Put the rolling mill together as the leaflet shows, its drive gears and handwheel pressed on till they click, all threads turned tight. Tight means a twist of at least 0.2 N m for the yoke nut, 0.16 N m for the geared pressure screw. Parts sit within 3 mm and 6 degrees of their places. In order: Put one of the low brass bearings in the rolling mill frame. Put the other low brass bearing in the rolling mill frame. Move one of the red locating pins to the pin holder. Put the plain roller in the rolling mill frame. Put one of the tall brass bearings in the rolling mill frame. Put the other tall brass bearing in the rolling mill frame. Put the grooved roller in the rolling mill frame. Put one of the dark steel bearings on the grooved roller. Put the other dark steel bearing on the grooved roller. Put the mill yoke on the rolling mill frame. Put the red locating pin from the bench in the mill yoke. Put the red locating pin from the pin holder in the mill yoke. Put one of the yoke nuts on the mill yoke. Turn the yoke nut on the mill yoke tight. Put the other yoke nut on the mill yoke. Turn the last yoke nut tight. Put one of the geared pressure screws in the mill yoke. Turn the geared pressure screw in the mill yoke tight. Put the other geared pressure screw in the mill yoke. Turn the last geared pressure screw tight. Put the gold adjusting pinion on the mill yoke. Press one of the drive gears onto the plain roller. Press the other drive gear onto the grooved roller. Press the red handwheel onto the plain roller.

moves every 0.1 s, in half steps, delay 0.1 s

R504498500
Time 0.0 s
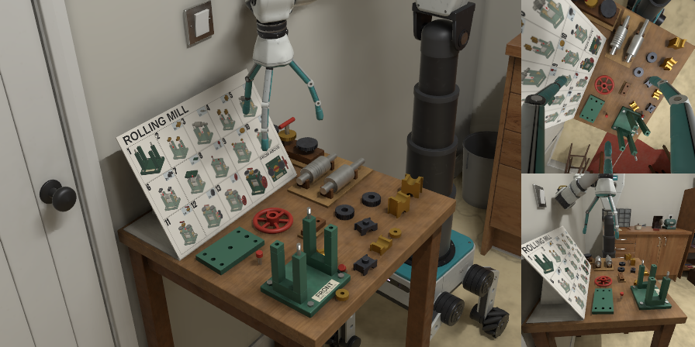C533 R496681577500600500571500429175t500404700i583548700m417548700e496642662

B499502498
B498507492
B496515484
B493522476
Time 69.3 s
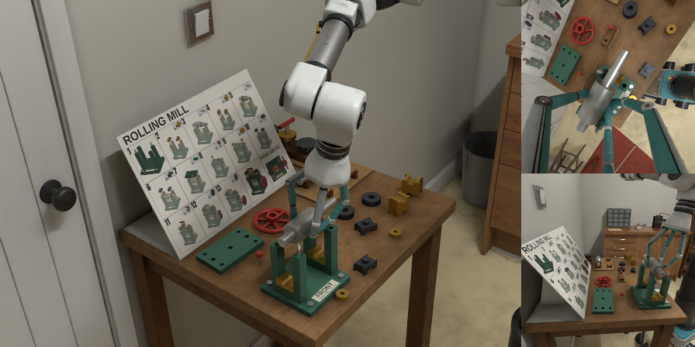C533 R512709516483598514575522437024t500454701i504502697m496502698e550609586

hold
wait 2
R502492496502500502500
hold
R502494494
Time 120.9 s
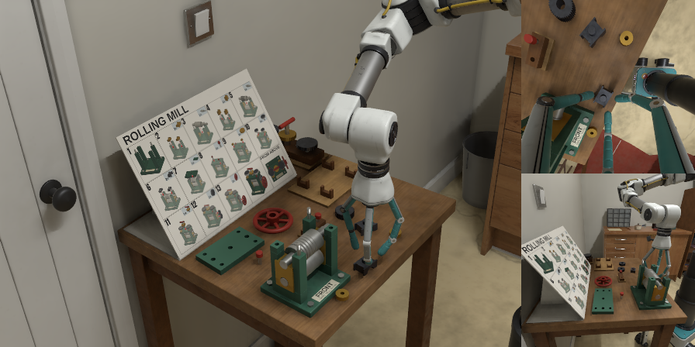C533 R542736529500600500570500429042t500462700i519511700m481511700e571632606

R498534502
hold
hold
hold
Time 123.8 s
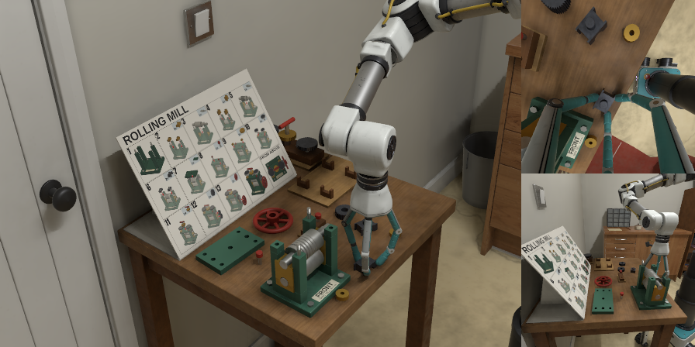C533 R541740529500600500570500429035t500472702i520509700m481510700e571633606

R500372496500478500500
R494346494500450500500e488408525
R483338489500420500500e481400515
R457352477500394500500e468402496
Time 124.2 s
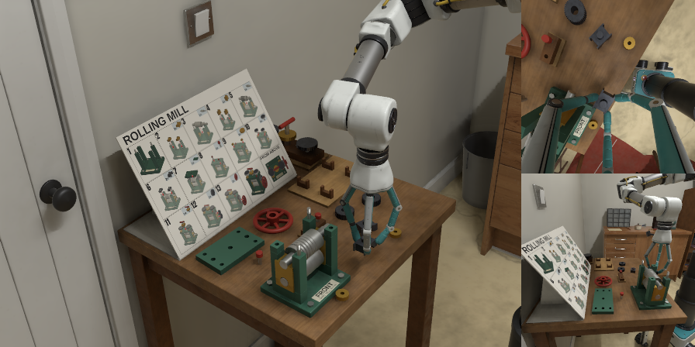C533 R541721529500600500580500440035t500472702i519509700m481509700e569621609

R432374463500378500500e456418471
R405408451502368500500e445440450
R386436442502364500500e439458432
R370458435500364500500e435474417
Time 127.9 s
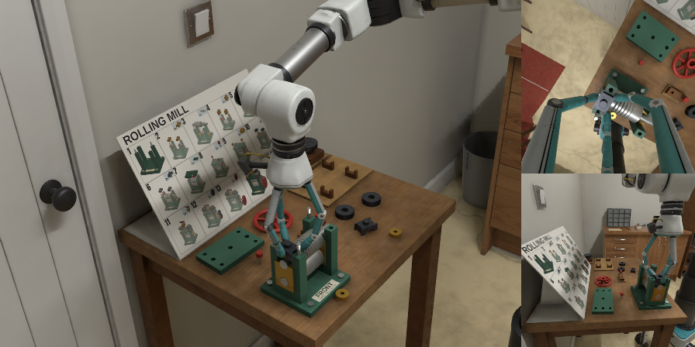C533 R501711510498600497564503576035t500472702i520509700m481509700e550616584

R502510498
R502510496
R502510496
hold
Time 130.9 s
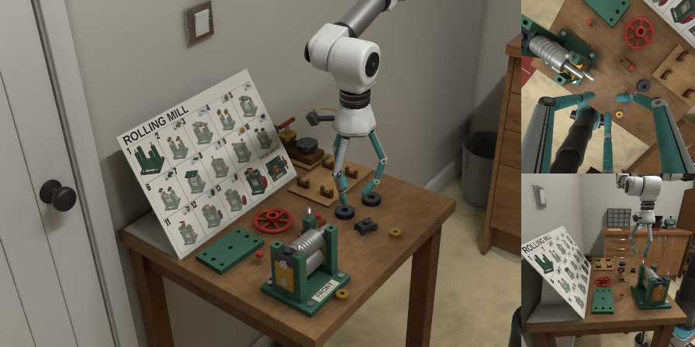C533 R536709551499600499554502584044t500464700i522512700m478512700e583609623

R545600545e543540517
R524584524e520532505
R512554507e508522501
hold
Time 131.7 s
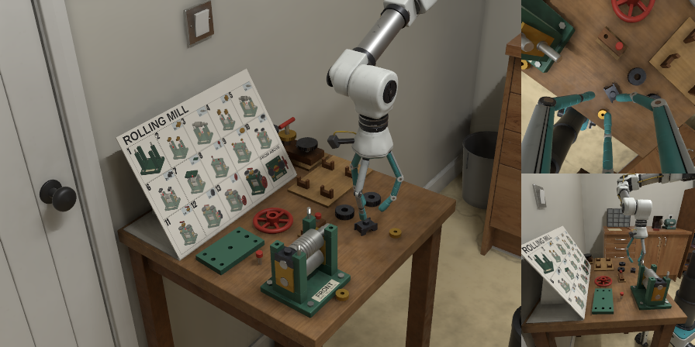C533 R546728561500600500550501587044t500464700i522512700m478512700e592616627

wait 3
R500496498
hold
hold
Rt500510500i508505500m503499500
hold
Rt500510500i508505500
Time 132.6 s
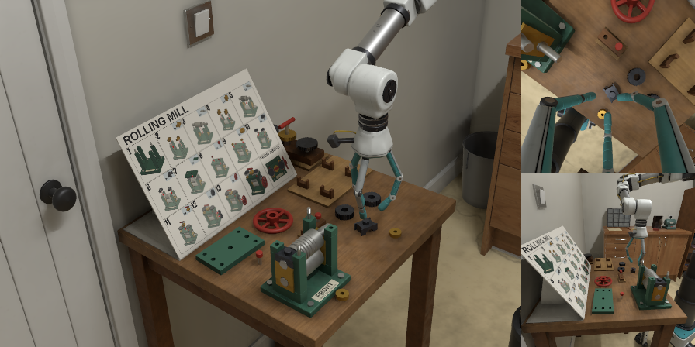C533 R545727561500600500550501587043t500470700i526514700m480511700e592616627

Rt500506500i505503500
hold
hold
hold
hold
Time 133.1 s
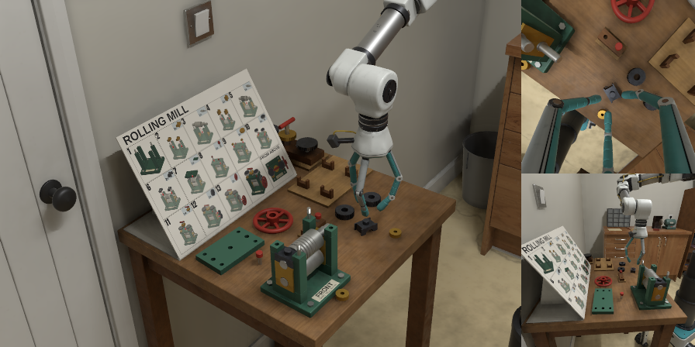C533 R545727561500600500550501587041t500478700i532518700m481511700e592616627

hold
R502528496
R502556496500502498500
R502574496
R500572496
R500552500
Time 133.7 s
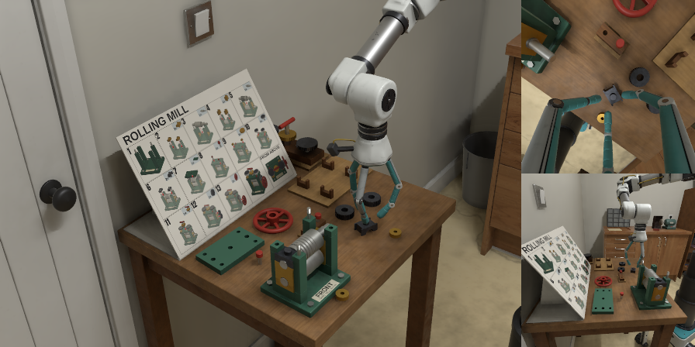C533 R546735561501600500551500586041t500478700i532518700m481511700e590621625

R500532502
hold
hold
hold
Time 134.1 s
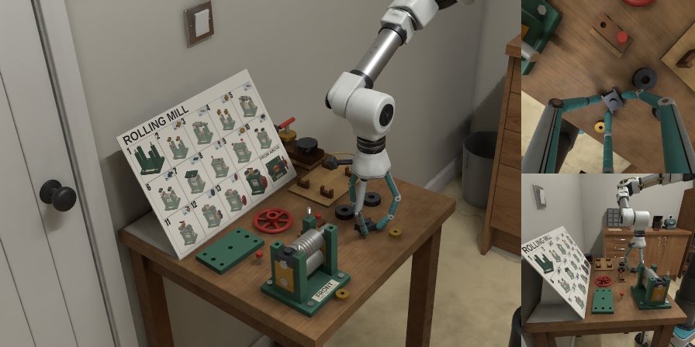C533 R545741562501600499551500586041t500478700i532518700m481511700e590623624

hold
R500498498i489494500
Ri486492501
Ri486492501
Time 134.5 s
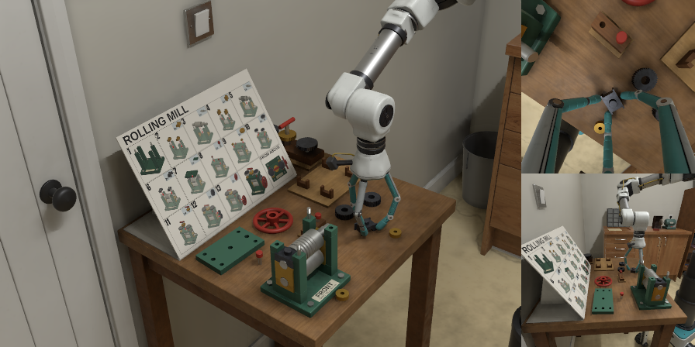C533 R545741562501600500551500586036t500478700i525514700m481511700e590624624

Ri486492500
Rt500500499i483490498m500502499
Rm502503498
Rt500502498m504505498
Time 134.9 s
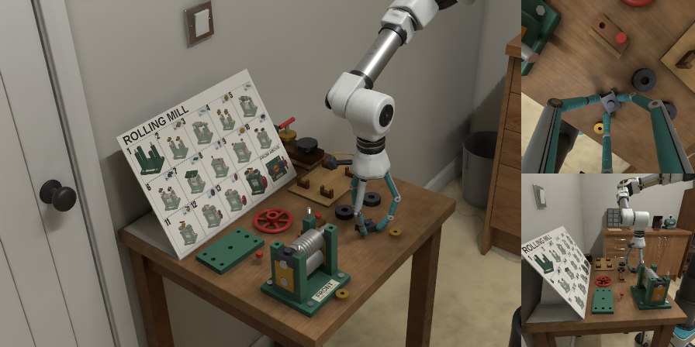C533 R545741562500600500551500586035t500476700i521513703m478509699e590623624

Rt500504498m507507498
Rt500505499m509508500
Rt500506500m510509500
hold
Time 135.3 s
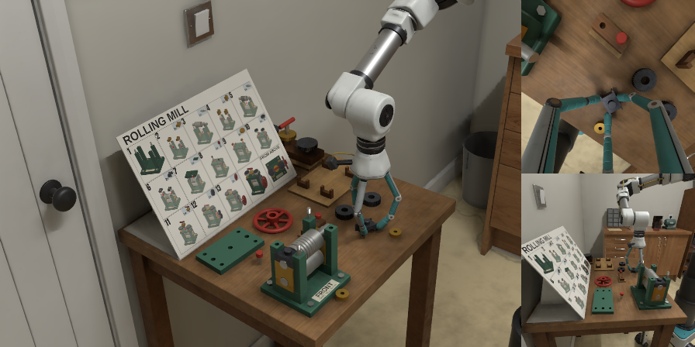C533 R545741562500600500551500586035t500478699i522513704m480512699e590623624

hold
hold
R500478498
R498452496502502500500
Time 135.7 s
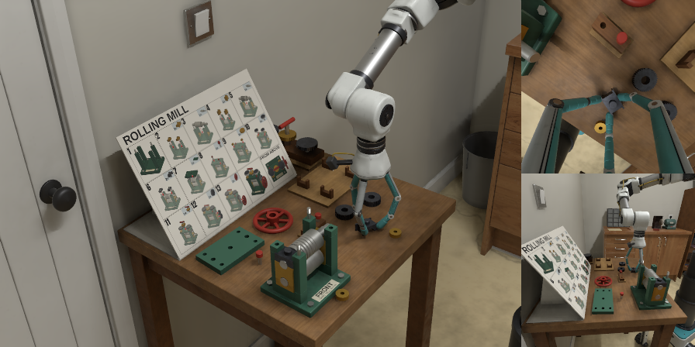C533 R545740562500600500551500586035t500480699i524514704m482514699e590623624

R489414485500516500500
R478386468500534500500e490452505
R456374445500560500500
R437378424502582500500
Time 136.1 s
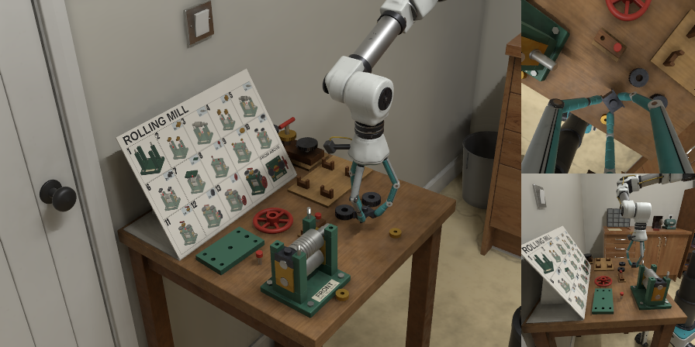C533 R543728559500600499559500580035t500480699i524514704m482515699e590619625

R420390404502602498500
R413398396502614498500
R409404390500616500500
R409410390500612500500e409478422
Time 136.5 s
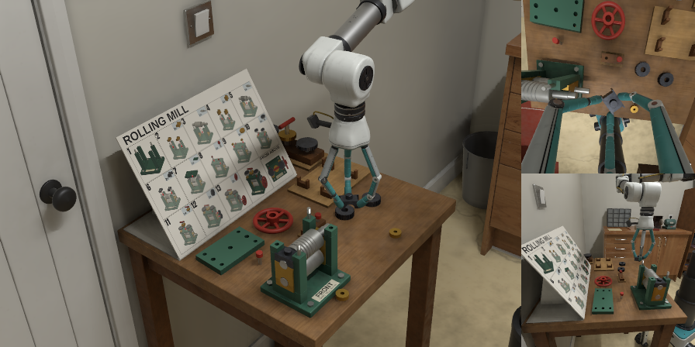C533 R529710544501600500595499531035t500480699i524514704m483515699e574614616

R413434394500594500500e414484416
R420462402500574500500e425496419
R445496430500548502500
R471518460
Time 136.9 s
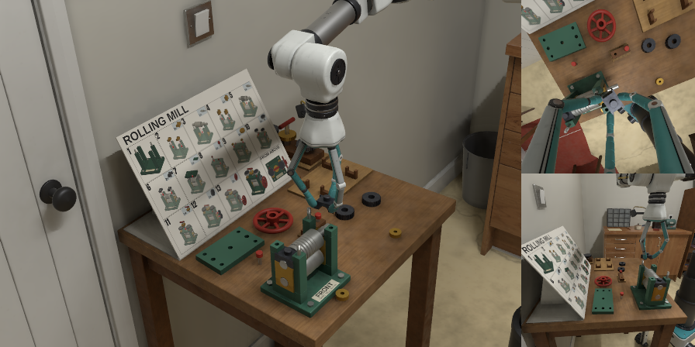C533 R516702529501600500599499487035t500480699i524514704m483515699e561613603

R491524483
R498518496
R500510496
hold
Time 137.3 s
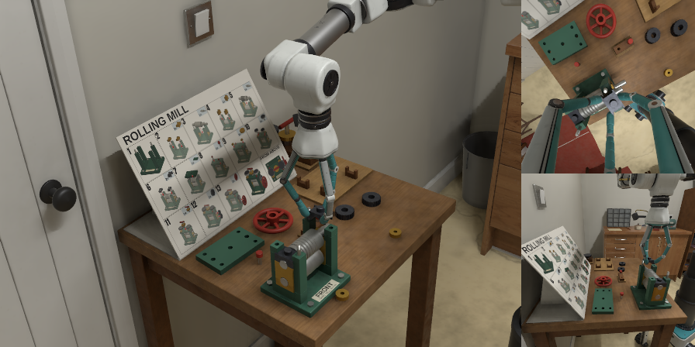C533 R514706527500600500598500483035t500480699i524514704m483515699e560615601

R502500496
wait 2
R502498498
hold
R502500498
hold
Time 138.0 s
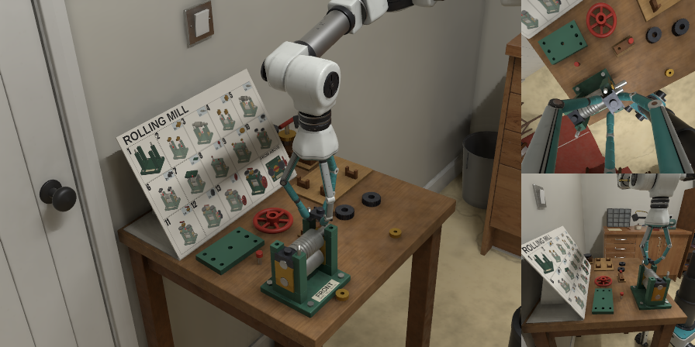C533 R514706527500600500599500483035t500480699i524514704m483515699e560615601

hold
hold
R502498496502502498500
R499496492513508491500
R497496490521514483500
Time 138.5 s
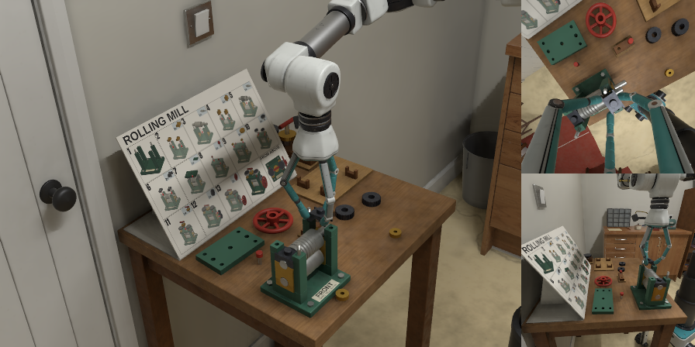C533 R515706527501600501598499482035t500480699i524514704m483515699e560615600

R495496490521512483500
R497498492
R500502496
R502506498
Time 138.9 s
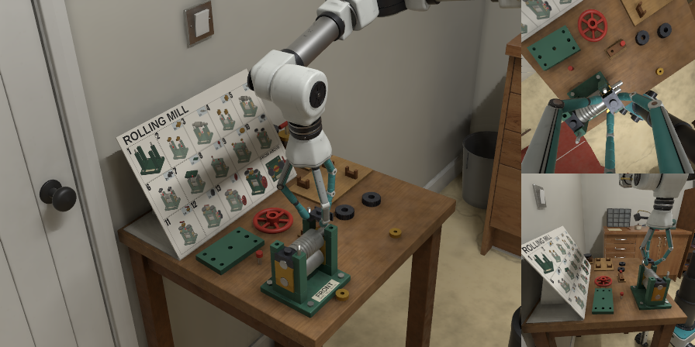C533 R514706526509599509597494477035t500480699i524514704m483515699e555615593

R502510500
R500512498
R500512498
R502512496
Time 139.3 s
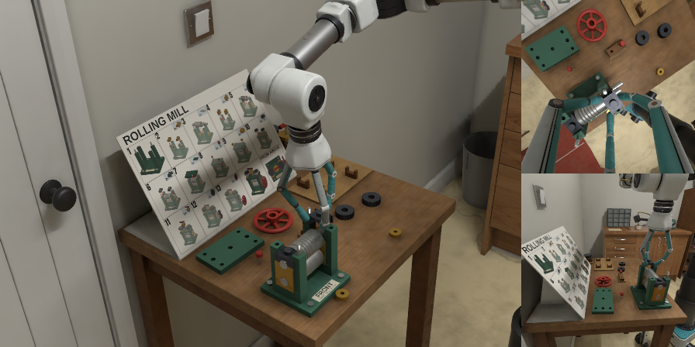C533 R514708527509599510597494476035t500480699i524514704m483515699e555616592

R502512498
R502512498
R502512498
R502512498
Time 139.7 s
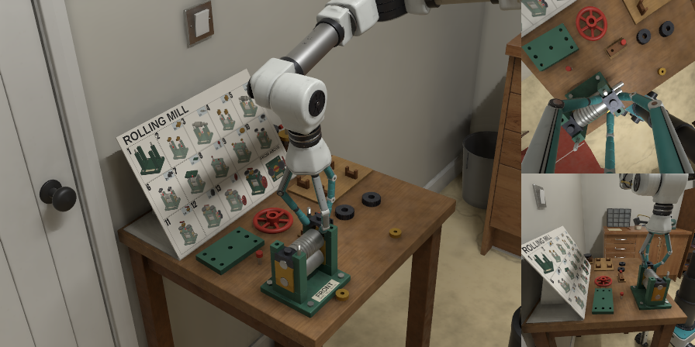C533 R514710527509599510597494476035t500480699i524514704m482515699e555617592

R502512498
R502512498
R502512498
R502512498
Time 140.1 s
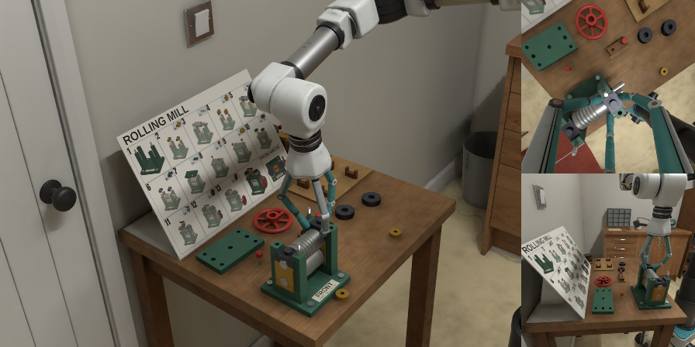C533 R514713527509599510597494476035t500480699i524514704m482515699e555618592

R502510498
hold
R502504498t500497500m498494500
R502498498t500495501m496490500
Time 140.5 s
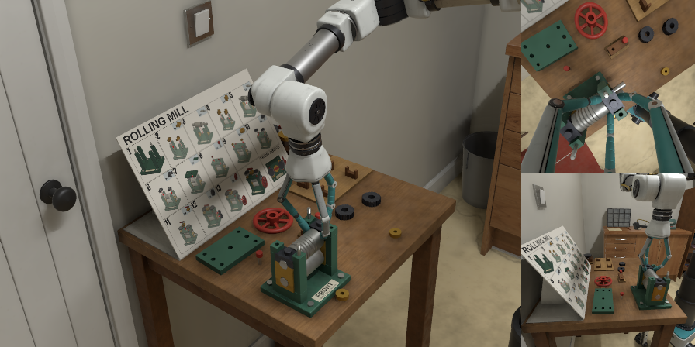C533 R514714527509599510597494476036t500479699i524514704m482515699e555619591

Rt500494501m496486500
R498496498m498485499
Rt500501500m502486498
Rt500506500m505487498
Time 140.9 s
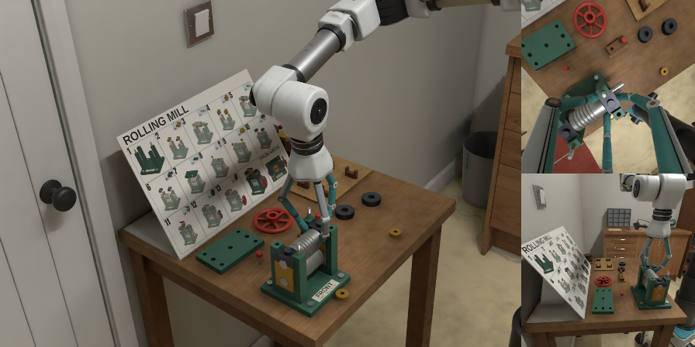C533 R515714527509599510597493477039t500473700i522510704m477510700e555619592

hold
Rt500500499i506504500m500505499
Rt500499497i515509500m499508498
Rt500498496i517509499m499510497
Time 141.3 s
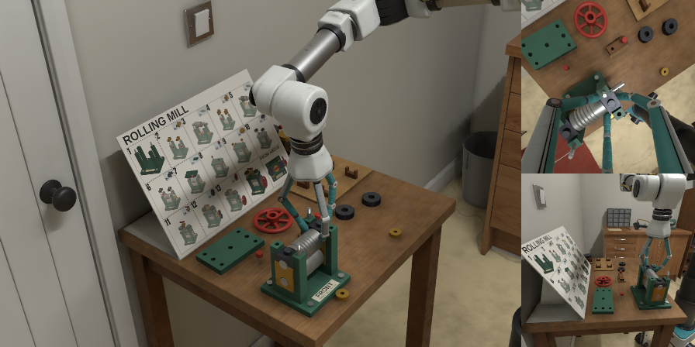C533 R514714527509599510597493477043t500474699i528515704m478514699e555619591

Rt500498498i511506499m499504499
Rt500500501i498500498m499498501
Rt500501502i493498497m500495501
Rt500501502m501496501
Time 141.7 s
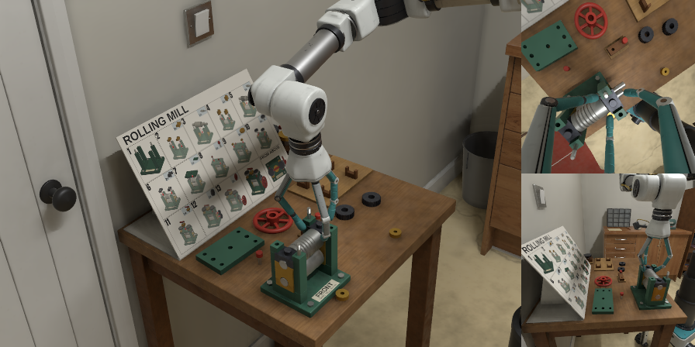C533 R514714527509599510597494476052t500473698i536519702m476517699e555619591

Ri497499498
hold
Rm500499500
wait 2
R498478494
R494456494500502500500
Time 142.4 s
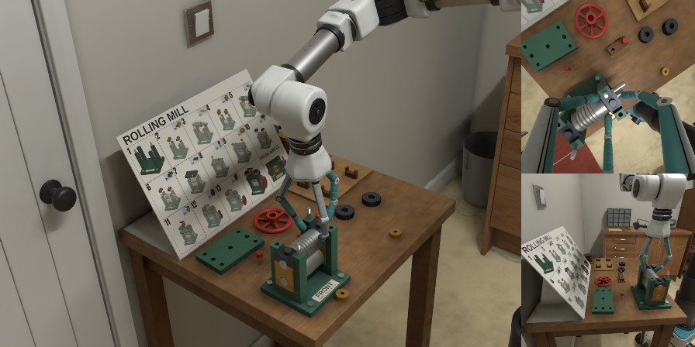C533 R514714527509599510597494476047t500473700i531518700m477513699e555619591

R478430500500506502500
R457420513500512504500
R424446531498522506500
R397486543495534508500
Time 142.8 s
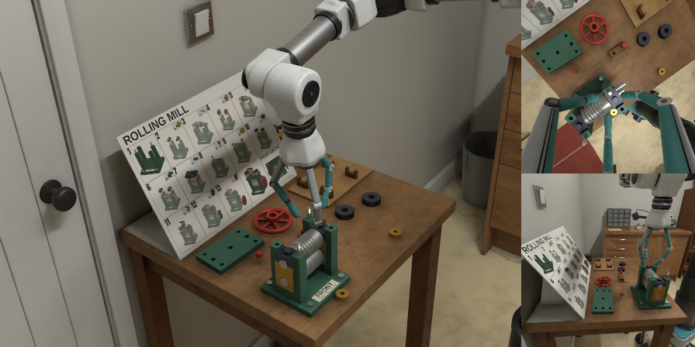C533 R508703528508599509596495471047t500473700i531518700m477513699e554613592

R378524554493542510500
R372548557493548512500
R372562557493550514500
R380574554493548512500
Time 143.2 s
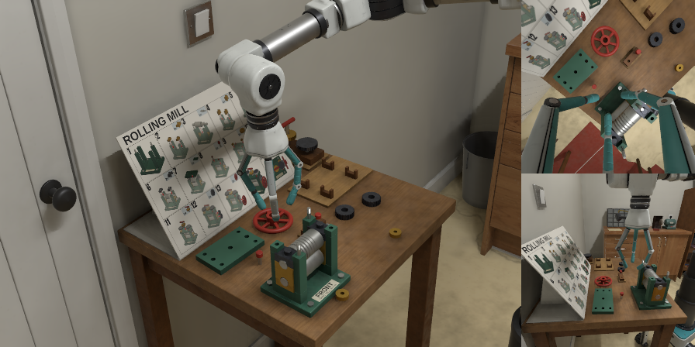C533 R491707535505600504588497452047t500473700i531518700m477513699e553616590

R399586547495542512500
R421596535495534510500
R450588523
R473572512500512506500
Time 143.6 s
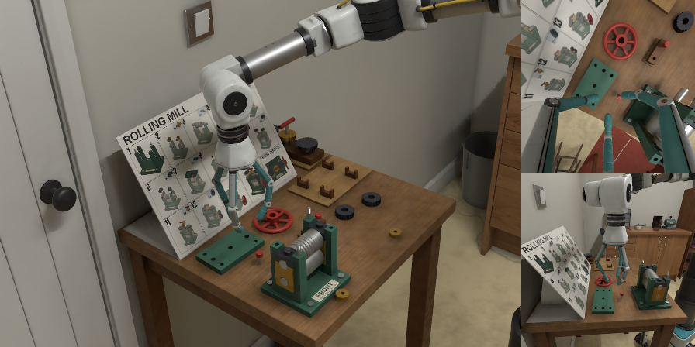C533 R475721543502600500575499434047t500473700i531518700m477513699e551624582

R490546503
hold
R500508498
hold
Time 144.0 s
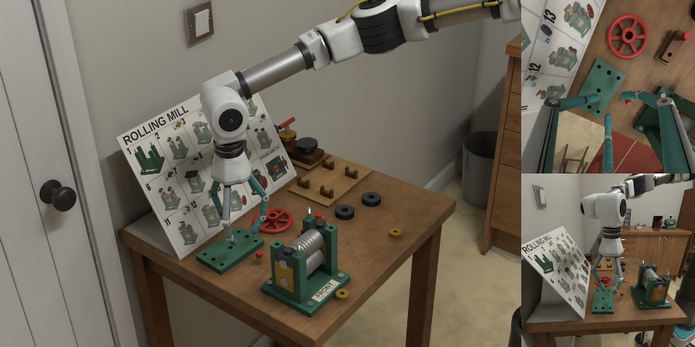C533 R472729544500600500573500432047t500473700i531518700m477513699e551629578

R502498498500500500500
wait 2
Rt500484500i508505500m488507500
Rt500472503m485509501
Rt500472502m487508500
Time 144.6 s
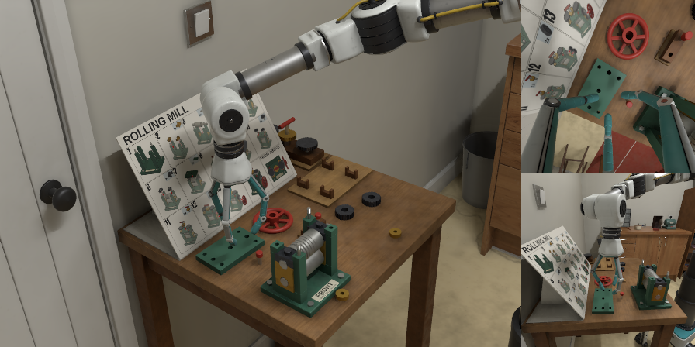C533 R472729544500600500573500432061t500463700i535520700m471517699e551629578

Rt500472499
Rt500475498
Rt500483498
hold
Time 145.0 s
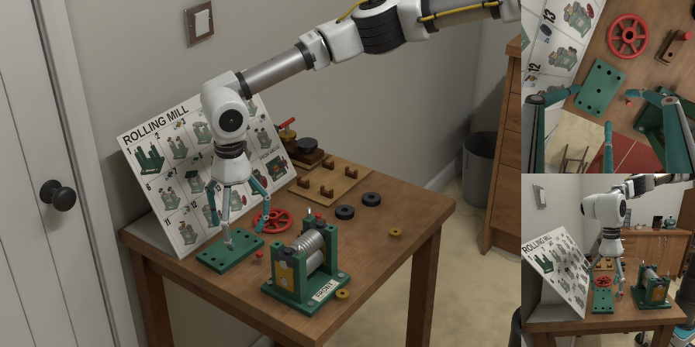C533 R473729544500600500573500432097t500425700i539522700m462522699e551629578

hold
hold
R500526498
R500554498
R502574498
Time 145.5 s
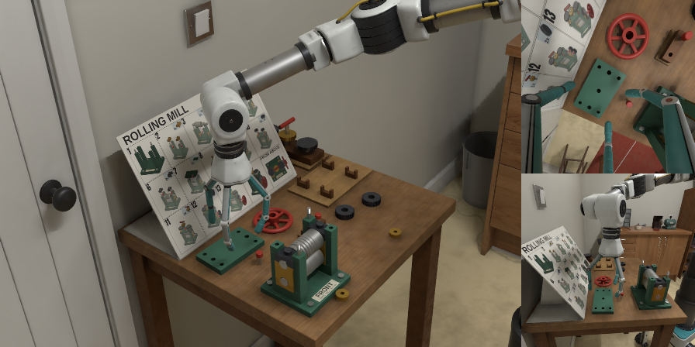C533 R472729544500600500573500431099t500422700i539522700m461523699e551629578

R502572498
R500552500
R498532502
hold
